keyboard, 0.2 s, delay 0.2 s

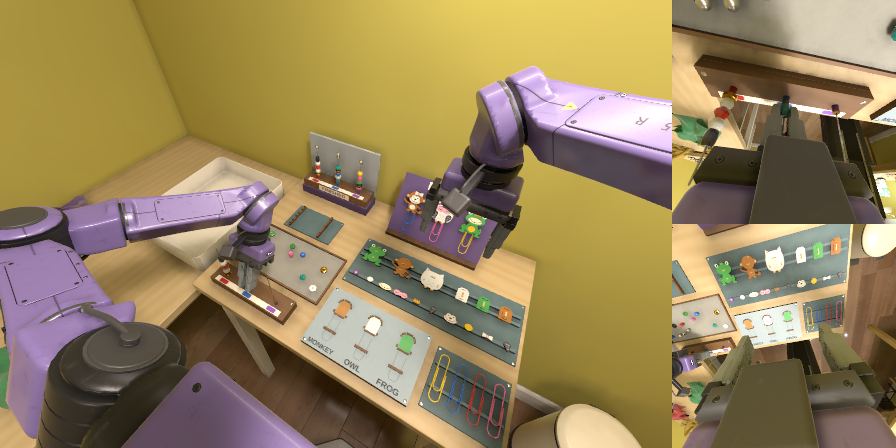R 199 366 312, 0 100 0, 85 0 -53, 94. L -210 608 367, -22 91 -36, 86 0 -51, 12. Base. Camera 652, 0 74 68, 100 0 0

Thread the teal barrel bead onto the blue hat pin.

L> w1 z13
